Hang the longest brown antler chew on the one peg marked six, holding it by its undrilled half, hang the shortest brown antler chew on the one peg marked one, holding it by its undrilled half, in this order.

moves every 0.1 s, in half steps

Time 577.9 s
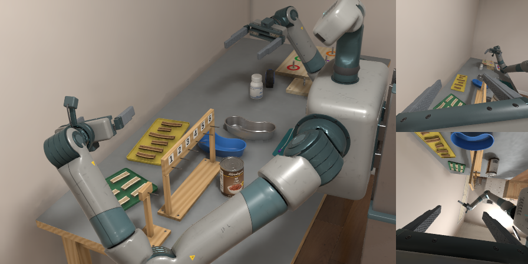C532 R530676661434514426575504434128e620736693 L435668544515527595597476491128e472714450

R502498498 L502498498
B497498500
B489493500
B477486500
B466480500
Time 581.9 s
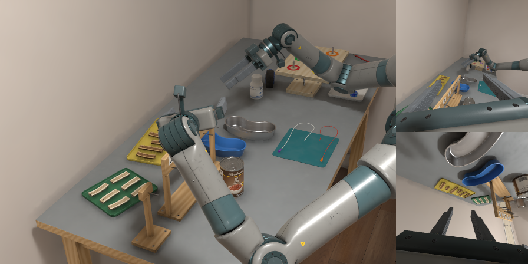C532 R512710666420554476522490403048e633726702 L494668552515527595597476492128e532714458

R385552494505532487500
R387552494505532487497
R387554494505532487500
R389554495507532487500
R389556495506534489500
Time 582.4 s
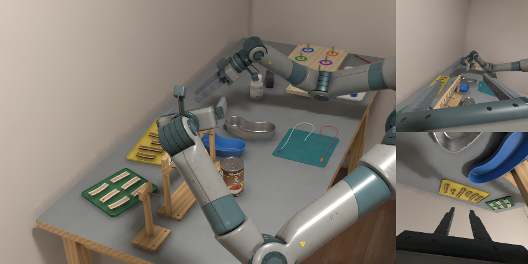C532 R487722665423563496498492400045e610726689 L494668552515527595597476492128e532714458

R391558495506534489500
R395562496506534491500
R399564495508532491500e413478420
R411564495508530493500e425464437
R425558496506528493500e434448453
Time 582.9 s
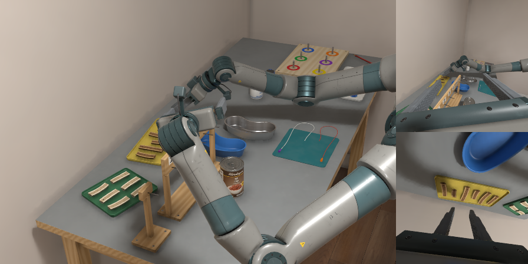C532 R464737663429569517475498403045e590722673 L494668552515527595597476492128e532714458

R445544499505522497500e451450469
R463532500502516498500e463458480
R481518502e479470492
Re488478499
R498500500500500500500
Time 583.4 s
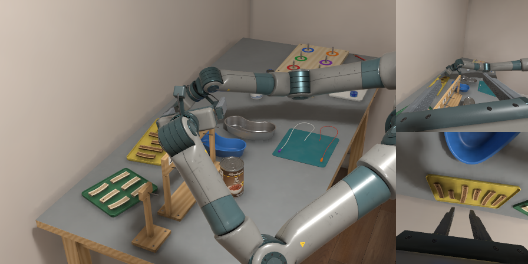C532 R457742663432569524466500406045e584714669 L494668552515527595597476492128e532714458

R502500500
hold
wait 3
R506494501
hold
hold
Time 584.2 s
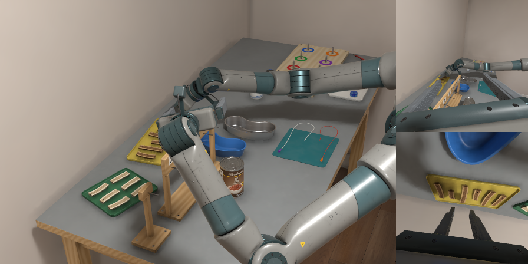C532 R458742663432570524466500406045e584713670 L494668552515527595597476492128e532714458

hold
R495506505500502500497
R486514507e486486489
R471530510500506500497e476476479
R463538513500506500500e469470471
R465546511500506500497e470476467
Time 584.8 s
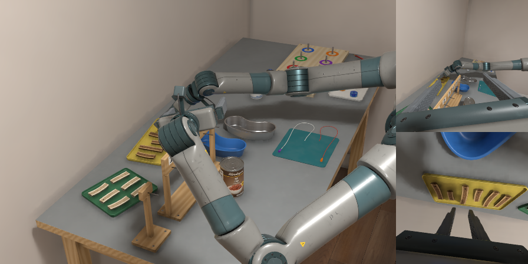C532 R453747665433570526464500407039e581710667 L494668552515527595597476492128e532714458

R475542511500504502500e475486472
R489540506500504502497
R497534503
R502530500
R502526500
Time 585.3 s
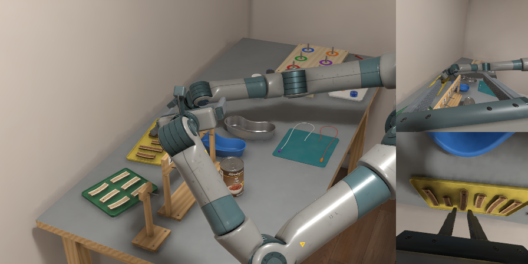C532 R449756666434569528461500408033e578710664 L494668552515527595597476492128e532714458

R502518498
R502512500e495498493
R504504501500500500497
hold
hold
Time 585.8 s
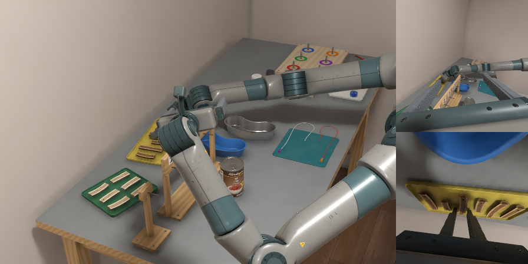C532 R449759666434569528461500408030e578710663 L494668552515527595597476492128e532714458

R504498501500500500497
hold
R502498500500500500497
hold
R502498500500500500497
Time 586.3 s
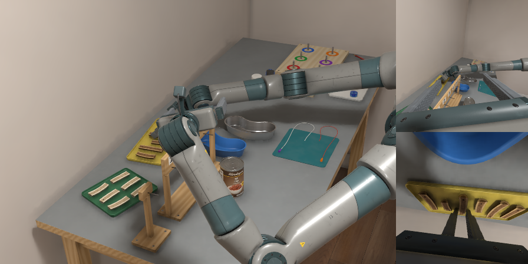C532 R449759666434570528461500408024e578710663 L494668552515527595597476492128e532714458

R504496501
R504496501500500500497
hold
R504498501500500500497
hold
R504498499500500500497
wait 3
R502490500
R502478500500498500500
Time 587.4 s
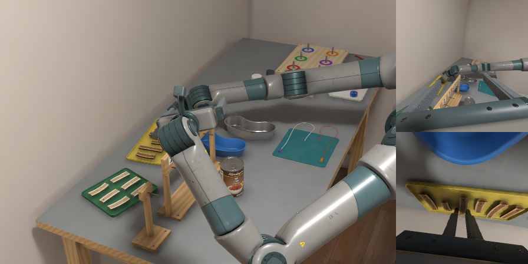C532 R450759666434570528461500408022e578710663 L494668552515527595597476492128e532714458

R502458500502496500500
R504438501504494499500
R506420499511488496500
R507408497516484491500
R509406494523476488500
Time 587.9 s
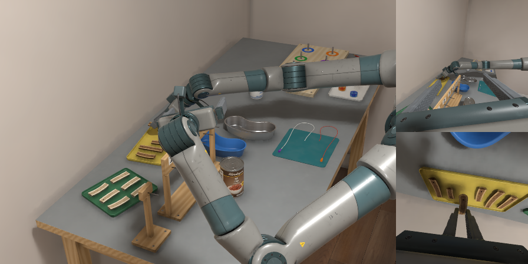C532 R450746666434570528467506406022e578703667 L494668552515527595597476492128e532714458

R510406490527470487500
R515410487530466486500
R519414486532466484500
R525418481532464482500
R528420475532464482500
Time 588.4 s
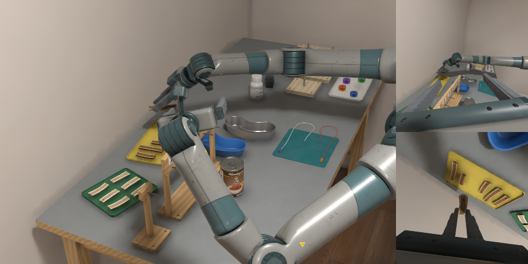C532 R453727663435570528493530405022e577691671 L494668552515527595597476492128e532714458

R531422472532464484500
R535424469532464484500
R538428465530464484500
R541432462530464482500
R544436458530464482500
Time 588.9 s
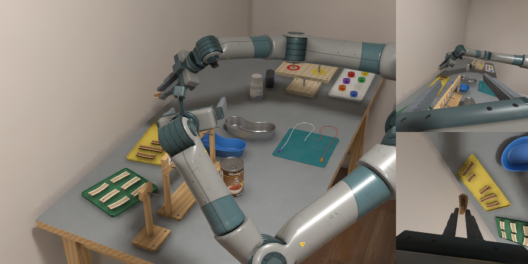C532 R460711655436572527522551417022e578679675 L494668552515527595597476492128e532714458

R546440455532464484500
R549444451532464484500
R552450450532464484500
R554454448530464482500
R556458447530464482500
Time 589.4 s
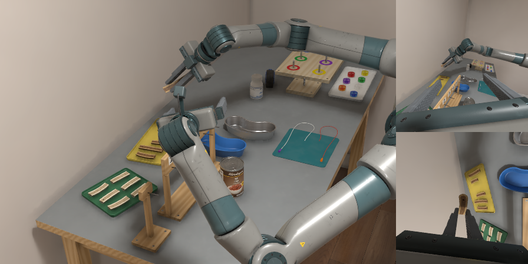C532 R470699645437572527549565442022e579668676 L494668552515527595597476491128e532714458

R557462445530464484500
R557464443530462484500
R560470441530462484500
R560474439530462484500
R560480439530464484500
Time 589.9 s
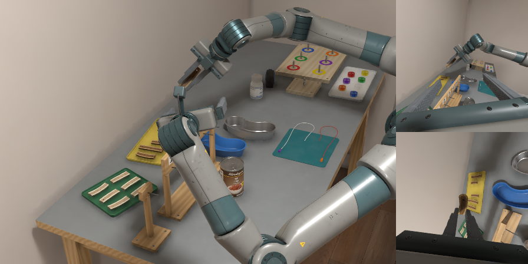C532 R482692632438573527569568475022e580659676 L494668552515527595597476491128e532714458

R560484439530464482500
R560488437530464482500
R562492438530462484500
R560496437530462484500
R560502439530462484500
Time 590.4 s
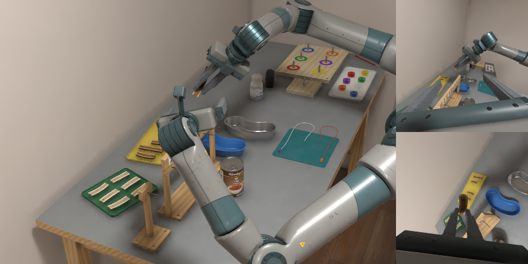C532 R495690618439575527579561511022e579651672 L494668552515527595597476492128e532714458

R558508437530462484500
R558514439528462483500
R558522439528462483500
R553528442528462483500
R550536445530462484500
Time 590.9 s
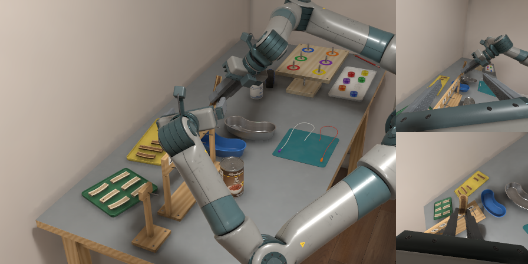C532 R506694604440576526577545546022e577647666 L494668552515527595597476492128e532714458

R544546448530462484500
R538554455530462484500
R529562461528462483500
R521568470528462483500
R513570478528462483500
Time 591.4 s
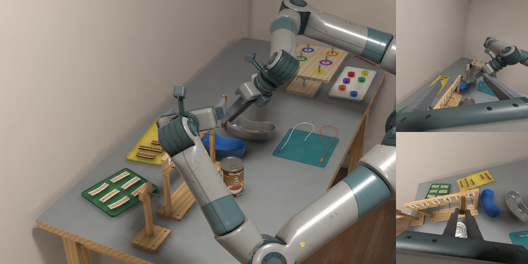C532 R513706595442577526563522574022e573648659 L494668552515527595597476492128e532714458

R505564487525466487500
R499556496521470488500
R496544499514478493500
R498532500509486494500
R500518500505492497500
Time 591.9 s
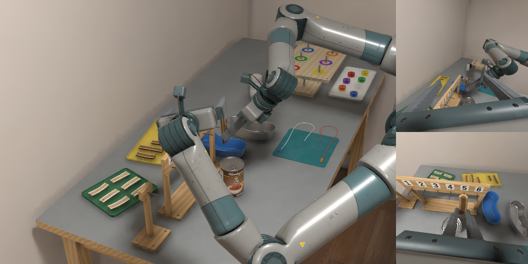C532 R513718593443578526547505588022e571651657 L494668552515527595597476492128e532714458

hold
hold
hold
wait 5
R503504505
R504510509
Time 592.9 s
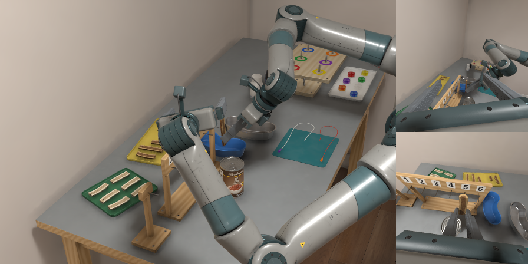C532 R513720593443578526546504589022e571652657 L494668552515527595597476492128e532714458

R506518518
R509526524
R510532529
R511538533500502500500
R511540535
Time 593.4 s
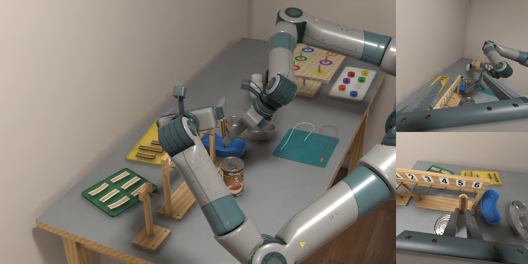C532 R514726598443578526546504589022e572656661 L494668552515527595597476492128e532714458

R511540535
R509538533
R507536532
R504530528
R501520523
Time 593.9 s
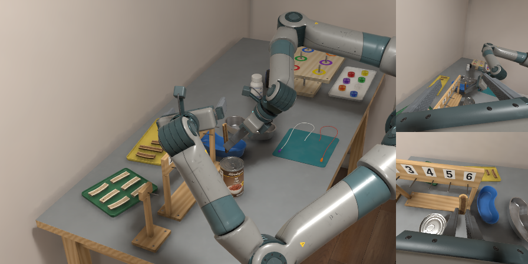C532 R515734605443578526547504588022e574661667 L494668552515527595597476492128e532714458

R499512516
R498506510
R497502505
hold
R500498502
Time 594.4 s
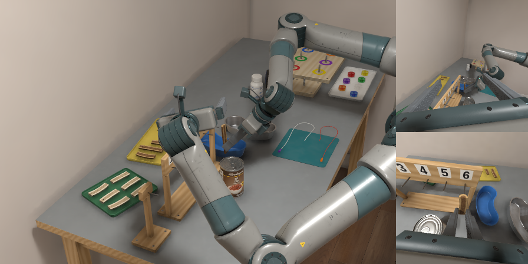C532 R514736607443578526546504588022e575663668 L494668552515527595597476492128e532714458

hold
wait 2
R502498502
R500498502
R497498503
R495498505
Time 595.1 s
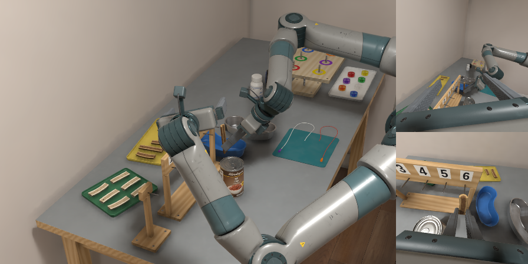C532 R514736607443578526547504588022e575663669 L494668552515527595597476492128e532714458

R494498507
R494498507
R495498505
R495498503
hold
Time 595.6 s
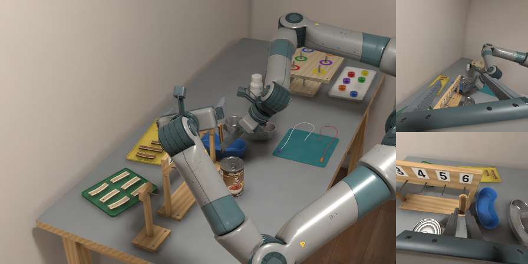C532 R512736608443578526547504588022e575663669 L494668552515527595597476492128e532714458

hold
hold
R499498504
R494500507
R486500509
R481500512
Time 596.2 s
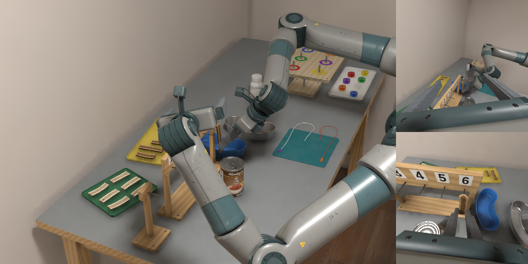C532 R510737609443578526547504588022e575663669 L494668552515527595597476492128e532714458

R481500512
R485500511
hold
R497498503500500500515
hold
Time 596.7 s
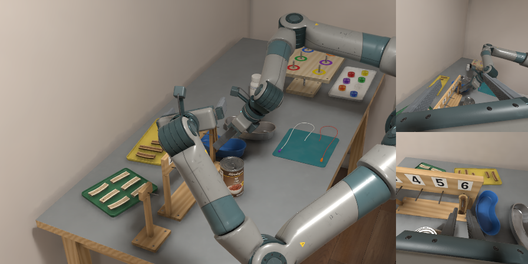C532 R507737611443578526547504588037e576663670 L494668552515527595597476492128e532714458

hold
hold
R502498500
hold
hold
R506494499
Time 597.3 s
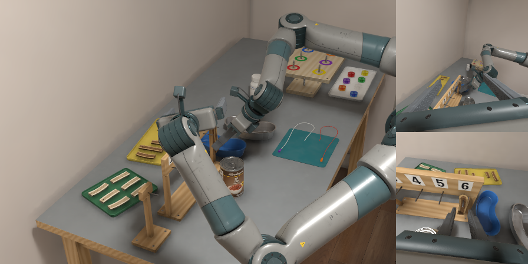C532 R507737611443578526547504588037e575663670 L494668552515527595597476492128e532714458

R513488495
R524480491
R536472485500500500507
R547462479
R554452475500500500506
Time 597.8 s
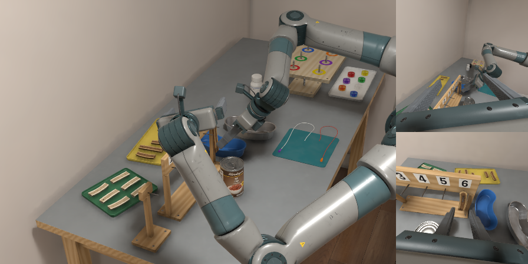C532 R512733608443578526547504588044e576660669 L494668552515527595597476492128e532714458

R557434473
R554418475
R545398479
R536386483
R528380485
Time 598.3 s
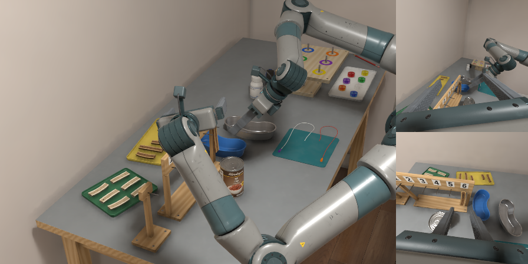C532 R522715603443578526546504588049e577648667 L494668552515527595597476491128e532714458

R523384488
R518406492
R513432497
R508462500
R504482501
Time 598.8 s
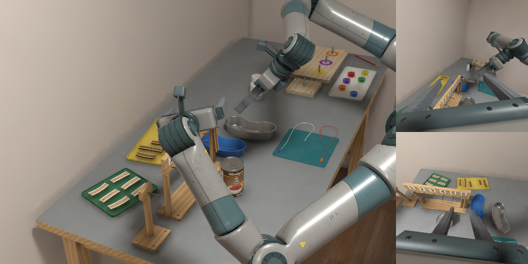C532 R526696601443578526546504588049e581636666 L494668552515527595597476492128e532714458

hold
hold
hold
B503501500
B511504500
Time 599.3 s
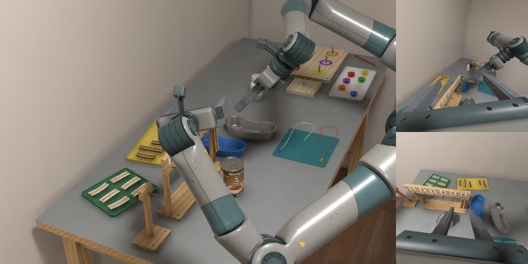C532 R525695601443578526547504588049e581635666 L494668552515527595597476492128e531714458

B523509500
B535513500
B543516500
B547518500
B548519500
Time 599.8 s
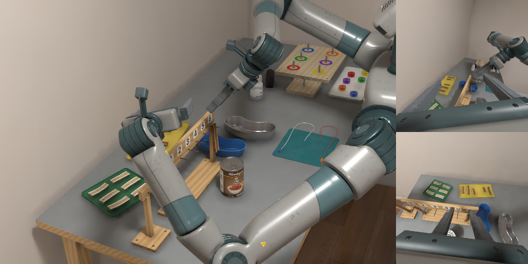C532 R501696602444578526547504588049e561636667 L470669553515527595597476492128e511714459

B546517500
B540515500
B532512500
B521508500
hold
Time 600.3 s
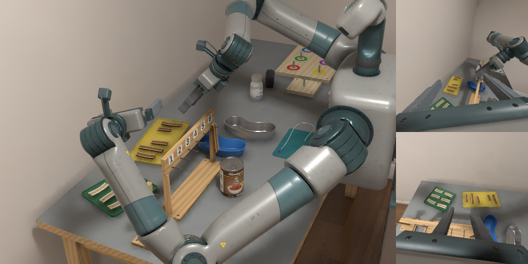C532 R483696603444578526547504588049e540635668 L451669554515527595597476491128e490714460

hold
hold
hold
hold
hold
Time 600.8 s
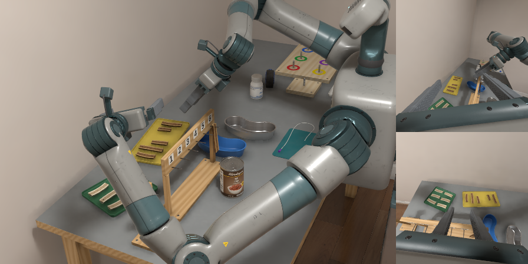C532 R484696603444578526547504588049e540635668 L453668553515527595597476492128e490714460

hold
hold
hold
hold
hold
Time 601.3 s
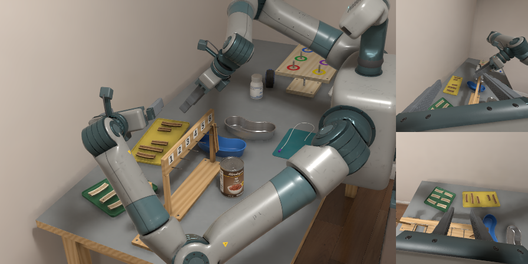C532 R484696603443578526547504588049e540635668 L453668553515527595597476492128e490714460

R499504512498500498500
R495510523499498494500
R490522547497496487500
R482534566496494481500
R475546587495494476500
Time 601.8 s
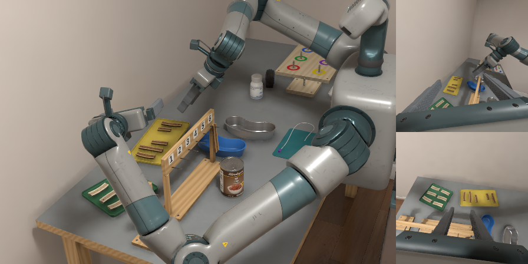C532 R481700611450583524545502589049e542639674 L453668553515527595597476492128e490714460

R471556600494492472497
R471560608492492470500
R470560610490490469500
R469562608490490471500
R469562608490490471500
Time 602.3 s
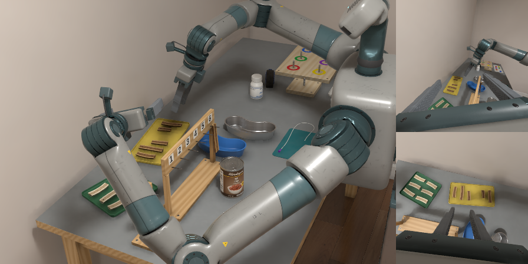C532 R474714634469594515538498592046e549651688 L453668554515527595597476492128e490714460

R469564606492490472500
R469566606492490472500
R470568604490490471500
R472568604489490473500
R473572600489490473500
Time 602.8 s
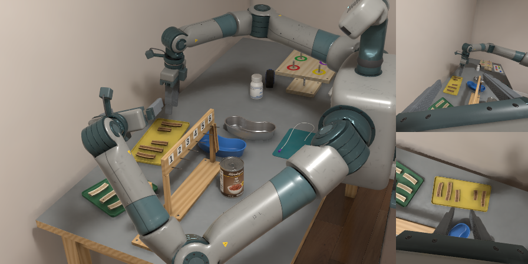C532 R467729657490599505530498595046e550662692 L453668553515527595597476492128e490714460

R474574595489490473500
R476574583491492476500
R481570570492492478500
R487556550494494482500
R493540533496496489500
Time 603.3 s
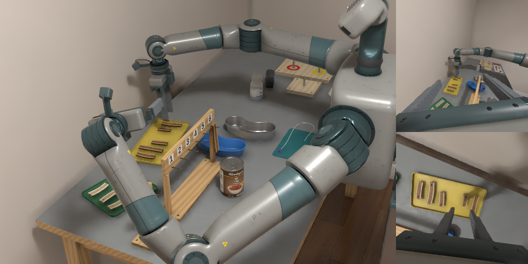C532 R462744673509600497524500597046e542672684 L453668554515527595597476492128e490714460

R498524518
R500510508500498498500
hold
hold
hold
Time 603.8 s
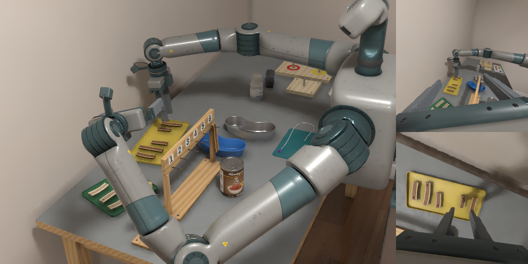C532 R461746675510599497523500597046e540674681 L453668553515527595597476492128e490714460

hold
hold
R502498498
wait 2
R504510501500504500497
R504522501500508500500
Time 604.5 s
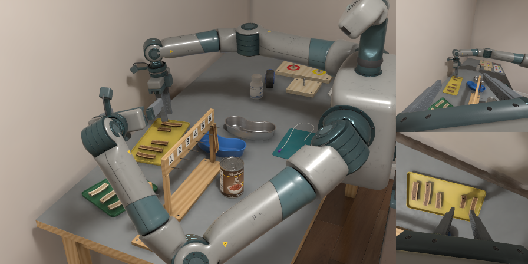C532 R461746674510599497524500597045e540674681 L453668553515527595597476492128e490714460

R504542499500512500497
R504554499500516502497
R506556501500514502497
R506550501500510502497
R504538501500504500497
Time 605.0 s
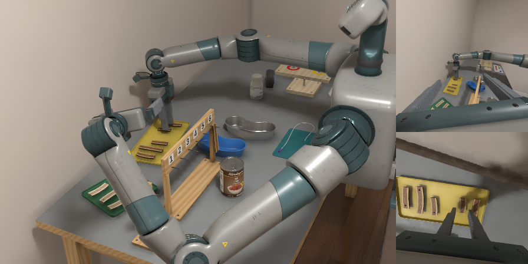C532 R462757674510599496533500594037e540680681 L453668554515527595597476492128e490714460

R502526500500502500497
R502516500500500500497
R504508501500500500497
R504504501500500500496
hold
